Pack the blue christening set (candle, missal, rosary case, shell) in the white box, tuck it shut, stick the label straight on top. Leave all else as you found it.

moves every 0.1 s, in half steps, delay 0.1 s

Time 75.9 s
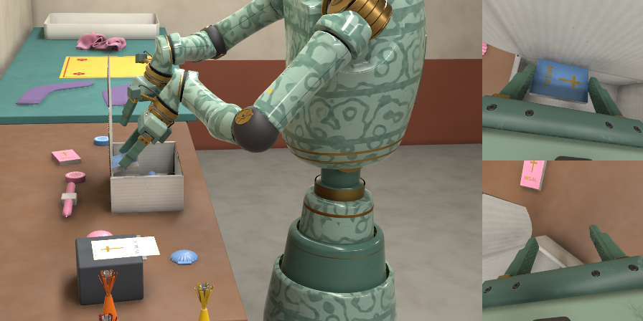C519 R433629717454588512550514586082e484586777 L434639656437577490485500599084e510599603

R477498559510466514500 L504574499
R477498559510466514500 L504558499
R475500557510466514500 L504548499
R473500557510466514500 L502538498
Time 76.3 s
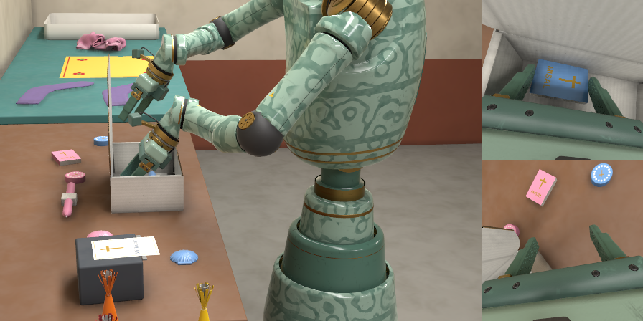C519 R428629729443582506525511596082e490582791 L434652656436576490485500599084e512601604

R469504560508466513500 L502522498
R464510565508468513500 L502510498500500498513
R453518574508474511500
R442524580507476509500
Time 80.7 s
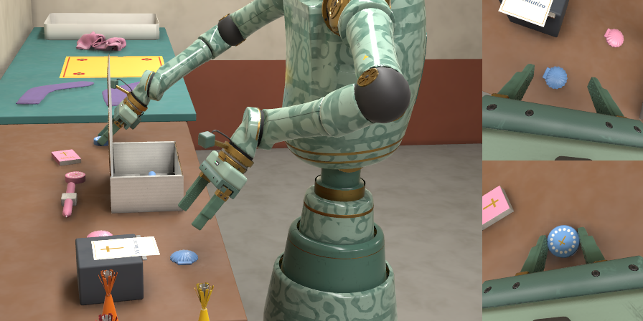C519 R403657761432572489485500599048e495582797 L477638583440577477465500594086e559567552

hold
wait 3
R500498502
hold
hold
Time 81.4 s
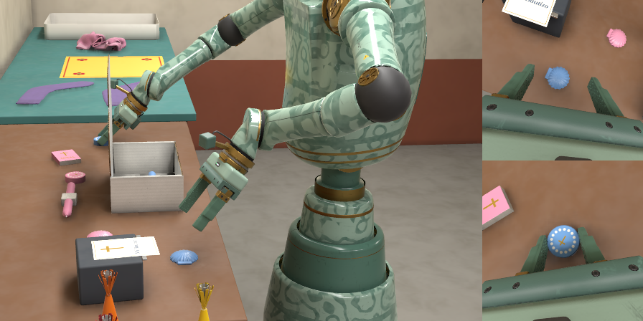C519 R402657761432572489485500599048e495582797 L477638583440577477465500594086e559567552

hold
R502472500 L496520497500506500500
R503444496 L488542496500512500500
R513424482 L485554494500516500500
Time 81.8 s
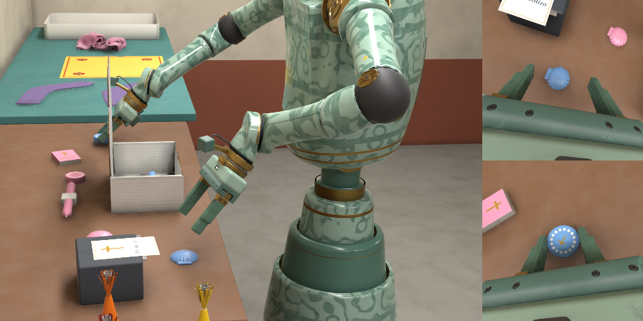C519 R403651761432572490485500599048e496579799 L475643583439577479469501595086e559569553

R524422463 L484554496502516500500
R539434441 L490548497500510500500
R550450424500498498500 L494540497500504500500
R555458417 L496532499
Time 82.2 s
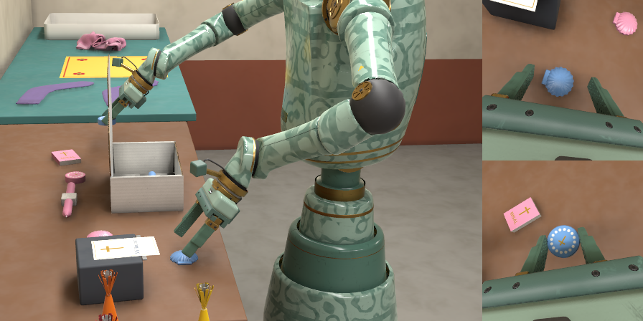C519 R411638749432573489485500599048e497575803 L473653582438577484476500597086e558574555

R555460415500500498500 L498526500
R554462411 L500516500
R550466408500500498500 L500506500500500500460
R543470403500500498500 L500500500500500500460
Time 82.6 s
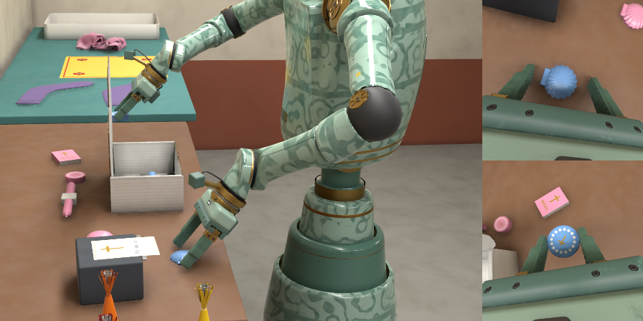C519 R422630731433573489485500599048e494578799 L472657582438577485476500597069e557577556

R539476399501500496500 L500498500500500500460
R531484397 L500498500500500500490
R526490395500500498500 L500498500500500502490
R520496394500500498500 L502500500500500502490
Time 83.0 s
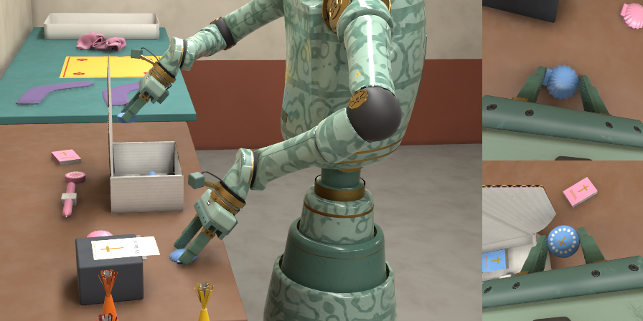C519 R428626710434575490485500599048e487585784 L472657582438577485476500597055e557577556

R518496391 L502500500500500500500
R516498391500500498500
R516500393
R515500395
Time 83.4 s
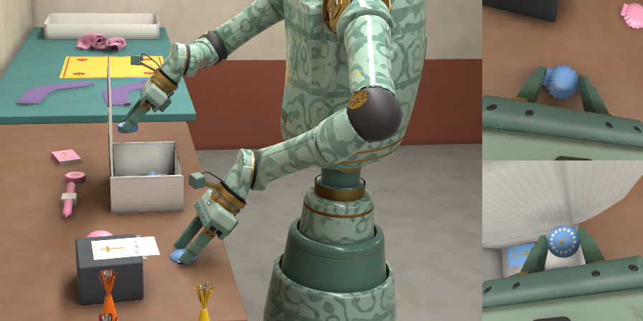C519 R431626689435576490485500599048e482590768 L472657582438577484476500597055e557577556

R515498395
R515502395498500498500 L500498500
R515510401
R513536425
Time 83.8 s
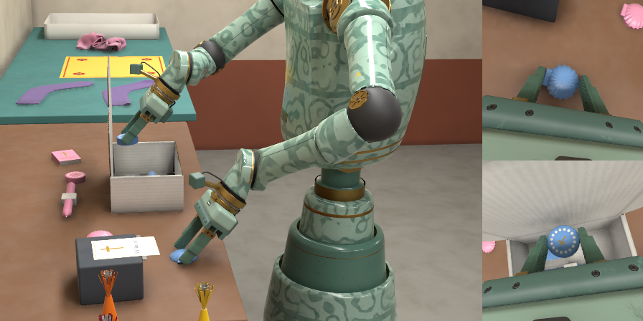C519 R435627664436576490485500599048e481593741 L472657582438577484476500597055e557577556

R509562455500498500500
R505578481
R501580494
R500568502
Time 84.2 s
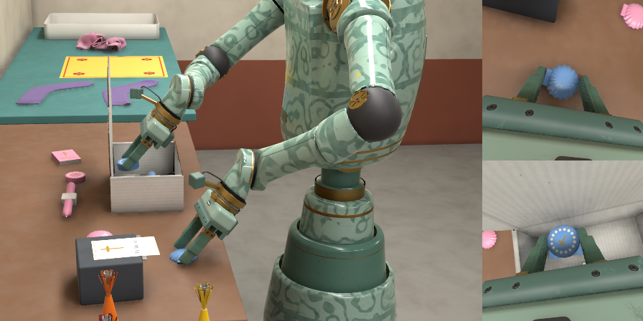C519 R436642658436576491485500599048e484595734 L472657582438577485476500597055e557577556

R501554504
R501544504
R502534502
R502520502
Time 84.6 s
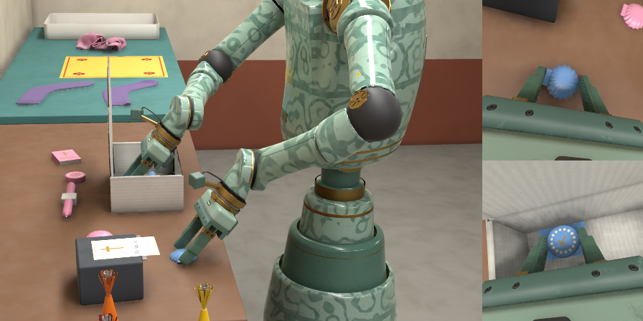C519 R436652658436577490485500599048e485597733 L472657582438577485476500597055e557577556

R500506502500500500514
R500500502
hold
hold
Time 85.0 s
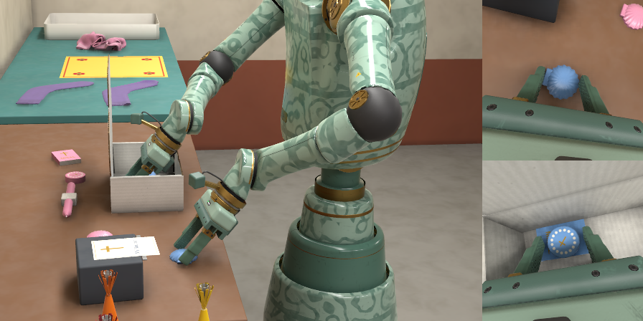C519 R436653658436577490485500599062e486597733 L472657582438577485476500597055e557577556

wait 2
R500472500 L500472500
R500442500 L499444504
R500414500 L491424521500502500500
R501404506500500500493e478478515 L481420544500504498500
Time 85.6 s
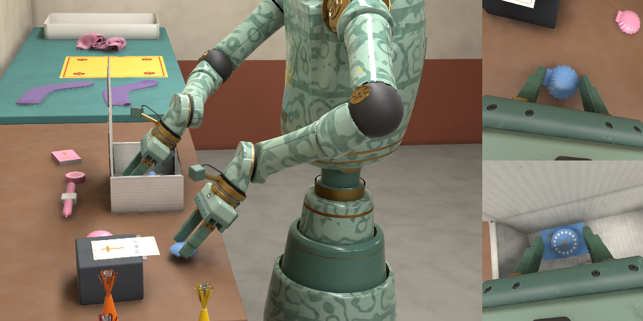C519 R436647658436577490484500599062e485596734 L472652582438577485476500597055e558573554

R500408528500492500500e474480541 L472430567500508498500
R498424552500484502500e477482573 L463444586500510498500
R501446579500478502500 L460450593500510498500
R502462595498474502500 L460452593500510498500
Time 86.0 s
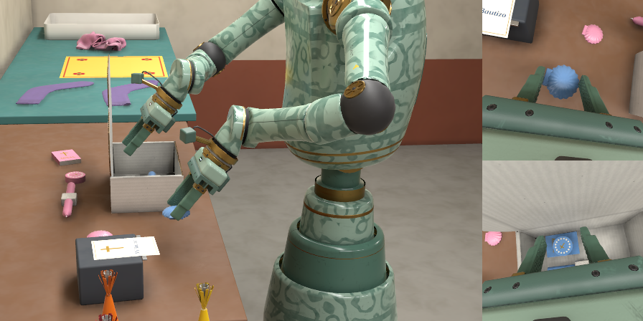C519 R436627666437576484477501597055e479591749 L465636598438578488482500598055e549577557

R503472602498472502500 L462454593500510498500
R503474606499470504500 L462452595500510498500
R503474604500470502500 L462458595500508498500
R503474604498470502500 L459462597500510498500
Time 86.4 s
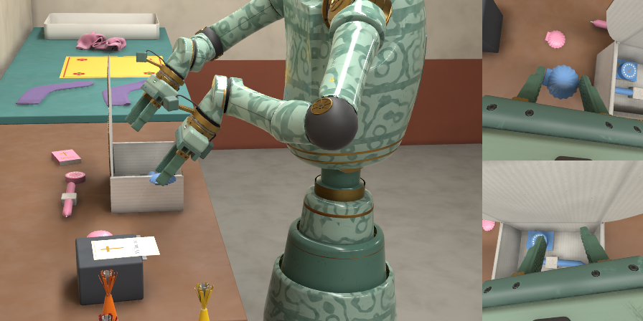C519 R437621684439574472460501591055e480586771 L458627615439579493488500599055e538584563

R503472604498470502500 L459472599500510498500
R505472606498470502500 L459480601500510498500
R503474602498470502500 L461492601500510498500
R498474597497468504500 L461498601500510500500
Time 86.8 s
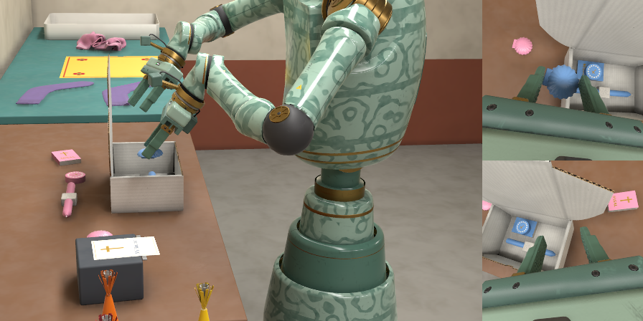C519 R437615709447573457439501579055e493570802 L448621639440580498496500600055e517592582

R473480561497468504500 L461506601500510500500
R448486521497470504500 L459512601500510498500
R443490492498476502500 L457516601500510498500
R454494483500484502500 L459516601502510498500
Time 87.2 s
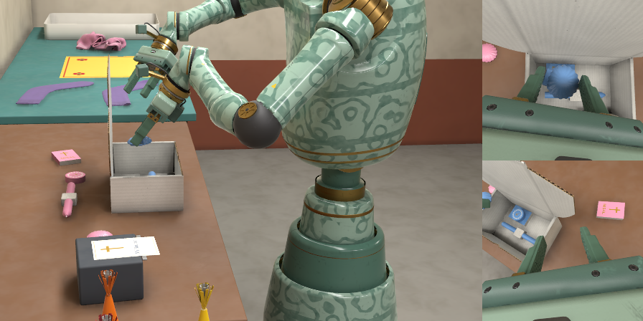C519 R431611718456571445423501563055e495563807 L439623661442581501504501600055e505594601

R477498489500492502500 L464524596502510498500
R494498497 L469536584502510500500
L480558556
L490576527
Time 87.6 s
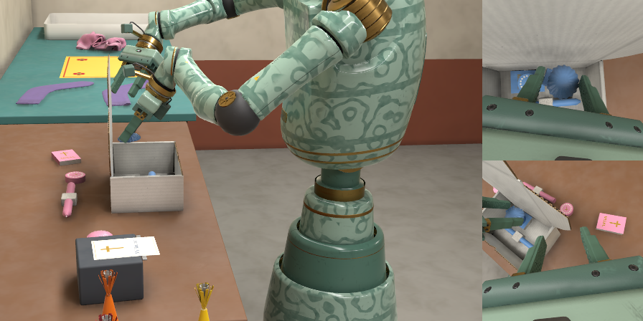C519 R426611716458571443419500559055e493563805 L432629680443582506510500599055e500593616

L497586506
L500584498
L502574498
L502558498
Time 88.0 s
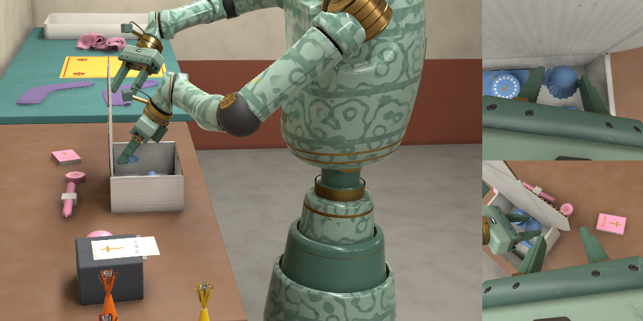C519 R426611716458571443419500559055e493563805 L431647682443582506510500599055e502597619

L503546496
L503536496
L502520498
L502506498500502500511
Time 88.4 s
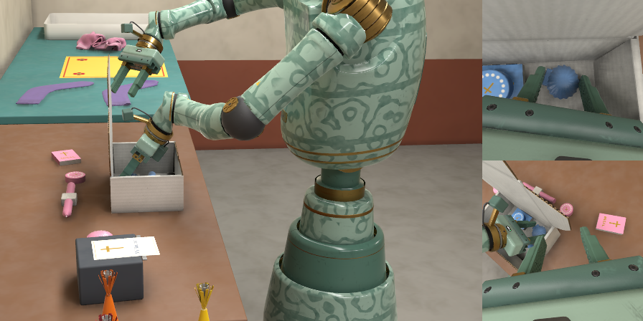C519 R426611716458571443419500559055e493563805 L431656682443582506510500599055e503598620

hold
hold
L500500500
hold
hold
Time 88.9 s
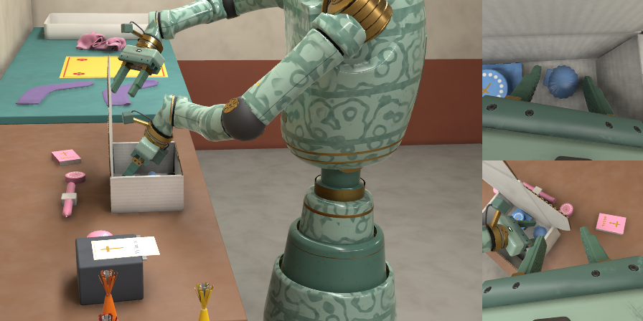C519 R426611716458571443419500559055e493563805 L431656682443582507511500599066e503598620

hold
L502472500
L500444500
L500420498
L501406496500498500489
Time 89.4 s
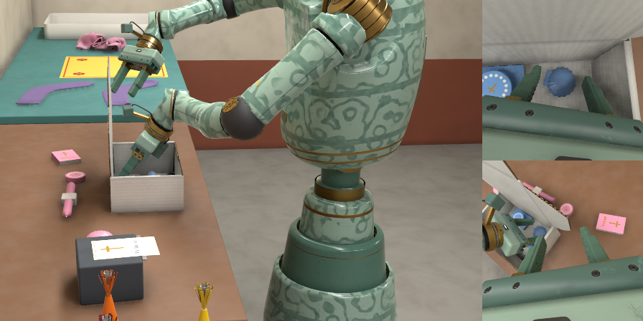C519 R426611716458571443419500559055e493563805 L431649682443582507511500599066e502596618

L502400488500500500500
L504406470500506500500
L511430441500512502500
L516456415501518504500
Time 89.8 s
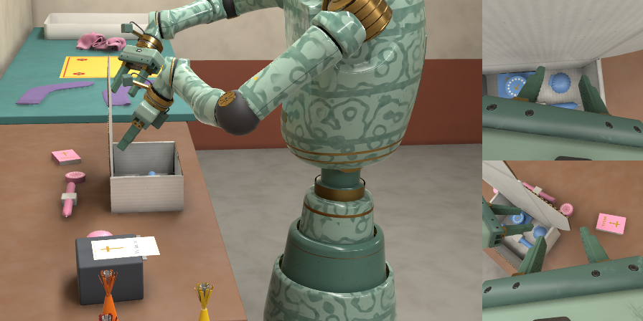C519 R426611716458571443419500559055e493563805 L432629678442581509514499599055e501592608

L520470404503520507500e541488389
L521472400503520507500e549482390
L521474402503520505500e552474392
L521474402501522504500e558464397
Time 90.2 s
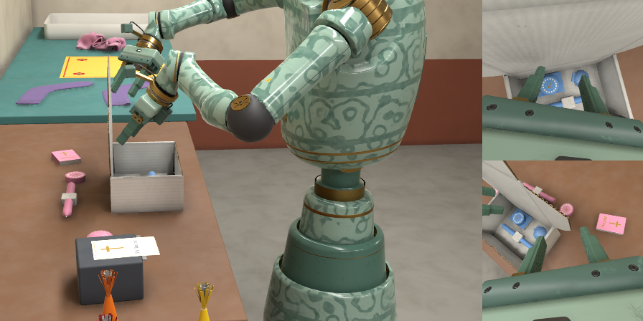C519 R426611716458571443419500559055e493563805 L436622658440578518528499596055e510588585

L521472400501522506500
L521472400503520507500
L522474402503520507500
L520472404503520507500
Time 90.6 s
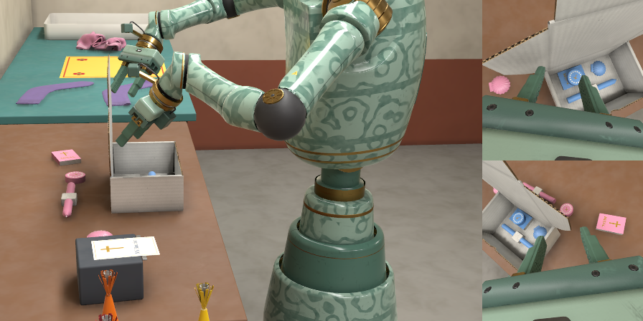C519 R426611716458571443419500559055e493563805 L440616637440575529542499591055e524578566

L515474409503522505500
L506476420503522505500
L486484458503516505500
L470492498501512504500
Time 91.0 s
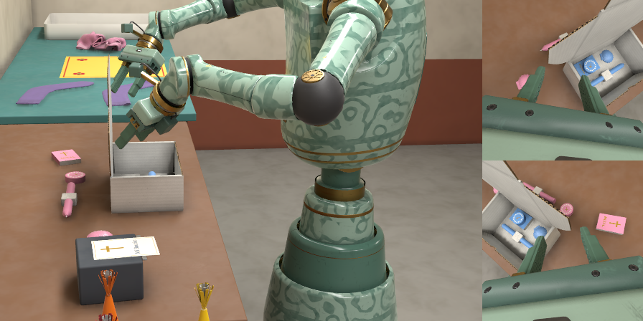C519 R426611716458571443419500559055e493563805 L443611619442572539556500583055e534569557

L476498513
hold
hold
hold
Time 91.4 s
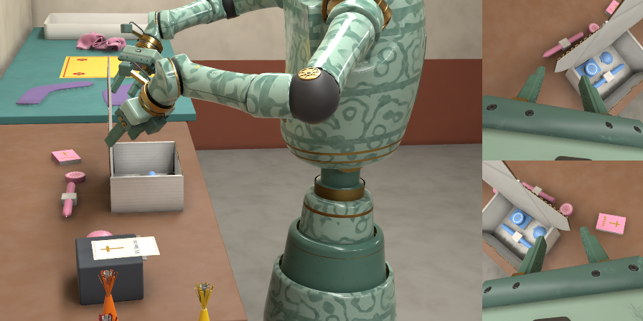C519 R426611716458571443419500559055e493563805 L438610620443571542559500581055e531570559

R494514489 L491512509
R485530478 L481526519
R482538471 L476536527
R482536469 L474536526
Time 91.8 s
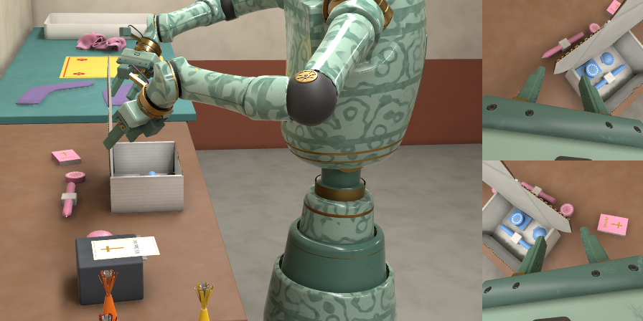C519 R424615713458571443419500559055e490567801 L436614623443571542559500581055e528574562

R482532471 L476532525
R485528476 L483526522
R502516484 L500516516
R519504493500500502495 L517504511500500502495
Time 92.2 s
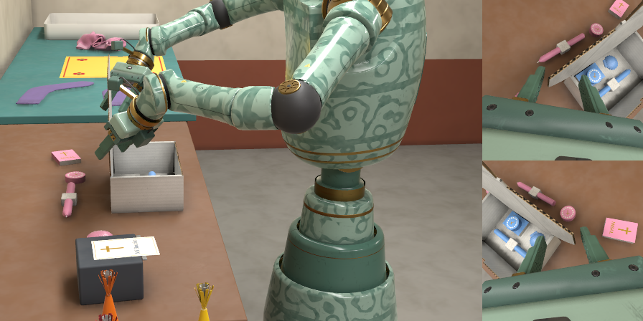C519 R421622707459571443419501559055e487571796 L431621628443571542559500581055e524578566

R530498500499500504500 L529498508499500504500
R536498501499500506490 L537498509499500506488
R540500500499498506500 L538500514499500506500
R541504496499500506488 L538502518499498506488
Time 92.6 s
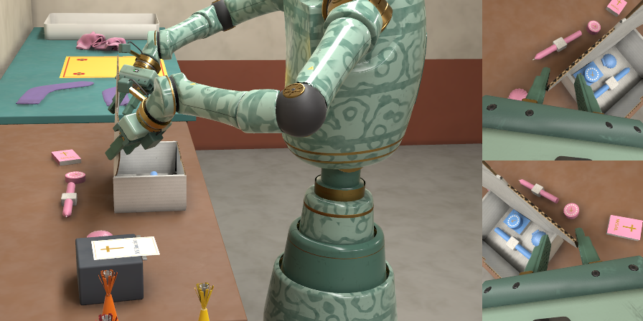C519 R427622707456569443419498559040e490572799 L437621630441569541559502581040e529578564

R538506491499512506500 L531504521501488506500
R528504486497526504487 L523502522501474506487
R521502481495534503500 L515502524501466506500
R517502482495540503492 L509502524503460507492e506562539
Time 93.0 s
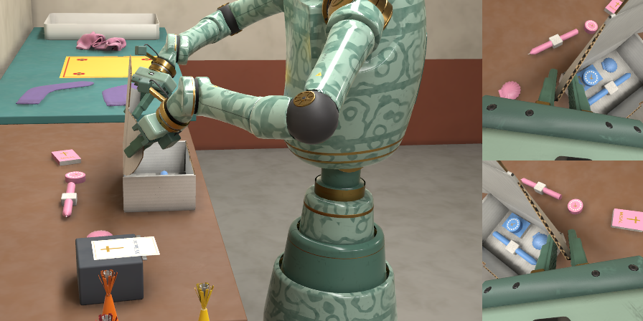C519 R434623706447567448427496568016e494578798 L443622633433567533548505587017e532585566

R515502480495540505491 L507500521503460507491e505564547
R513502484495540505495 L508500517503460507500
R512504486495540505500 L506502517503460507500
R512504488495538505500 L506502517503462507500
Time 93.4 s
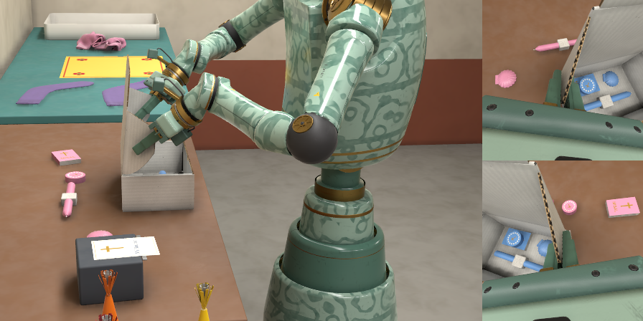C519 R437623702432563463450497586003e496590790 L445622638424563515521503598006e533597576

R512506486493534507500 L505502519503464508495
R513508484493532509500 L506504517502464512500
R514510484492532513500 L508506517502468516500
R516514484492530515500 L510510518503470519500
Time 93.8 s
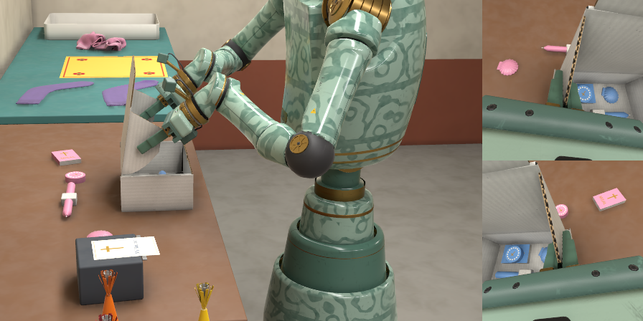C519 R439624700420557480475498597003e501602779 L446623641418557494494502600003e536608590

R516516486491522521500 L510512518503478523500
R518520488490514527500 L512516518500484528500
R518524490490508529500 L512520516498492530500
R517526492493502531500 L514522514495500532500
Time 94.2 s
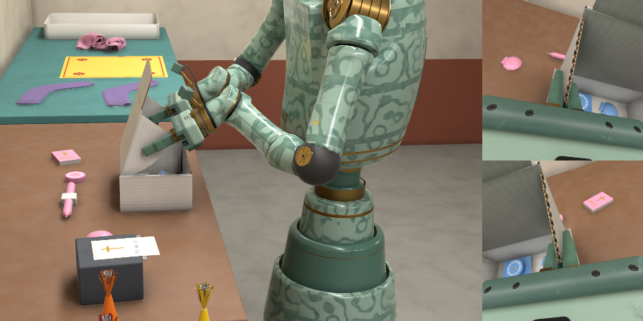C519 R441627698409540492493503600003e508609773 L448626642411539479476497597003e541614597

R517528494497492532500 L513524510492508529500
R514528498502486531490 L511526508490512527500
R514528500504484527500 L511524506487516522500
R512524500505484521500 L510522503487516516500
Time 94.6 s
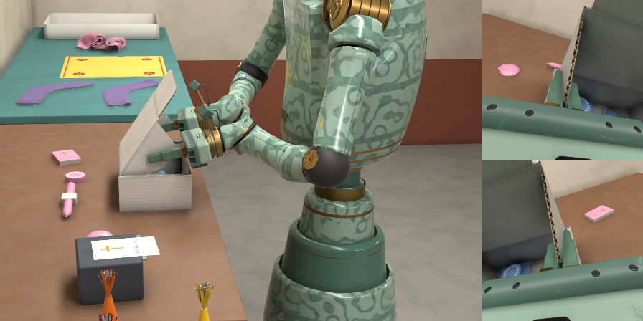C519 R443631699402515489489503599003e510609775 L451630643403514480479497598003e544613593

R509518495505488509500 L505516505491512505500
R507512493504492499500
R505510493
hold
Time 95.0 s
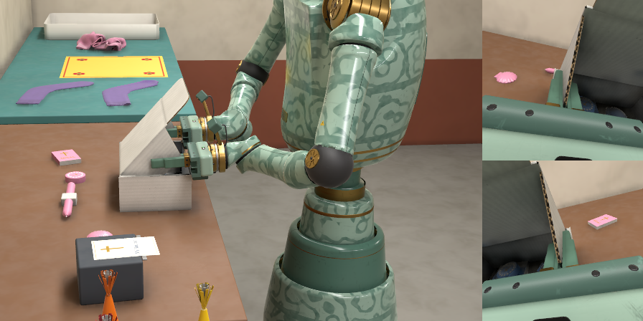C519 R444632700401506485485500599002e510609776 L452631642401506484484500599003e544612592

hold
hold
L501508508499504494511
hold
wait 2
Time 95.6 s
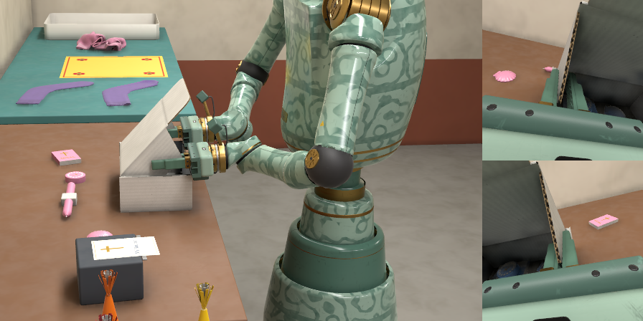C519 R444632699401506484484499599002e510609776 L452632643401507485485501599014e544612592

L506504501
L516508500500502502500
L520508501
L514506502498500502500
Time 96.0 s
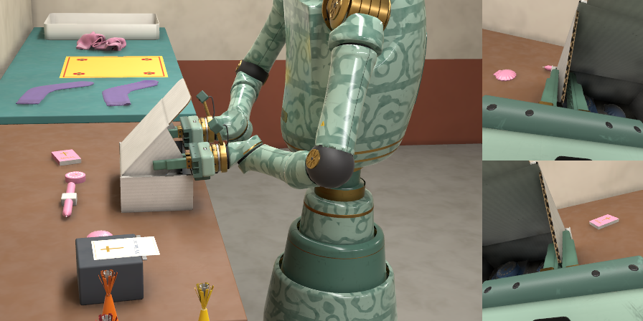C519 R444632699402506484483500599002e510609777 L454633643401506486486501599014e546612592

hold
hold
L500502500500502498486
hold
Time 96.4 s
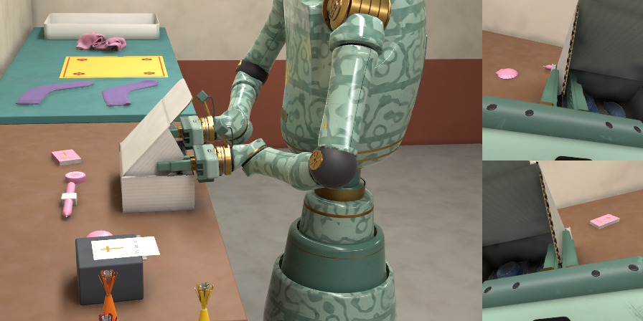C519 R445632699402506483483500599002e510609777 L455633643401505485485501599014e547612592

hold
hold
R503508496503496494517
hold
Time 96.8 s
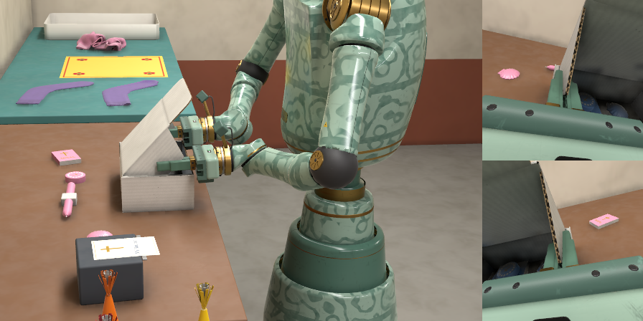C519 R444632699402506484484500599002e510609777 L455633642401505484484501599003e547613592

hold
R500502500502500498500
R504502501
R522498503
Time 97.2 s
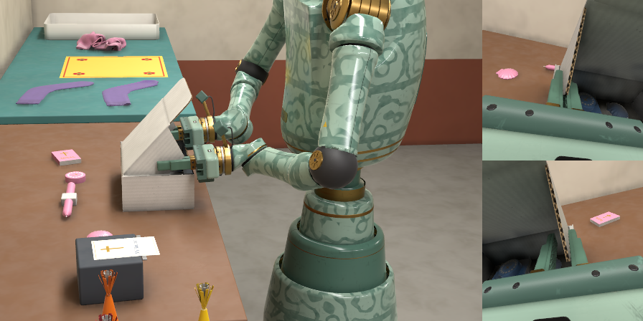C519 R445633699402509483483499599019e510609777 L455633643401506485485501599003e547612592

R546494507
R567492512
R579490514
R581488514
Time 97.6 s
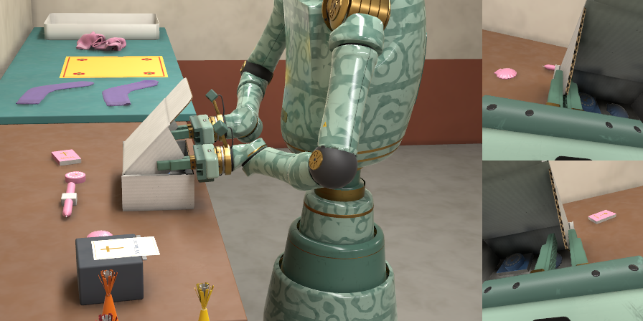C519 R455632701402509483483499599019e517610781 L455633643401506486486500599003e546612591

R570490516e534502517
R539492536493506495500e525494526
R507494560488514488500e520484539
R488494581482518483500e519474549
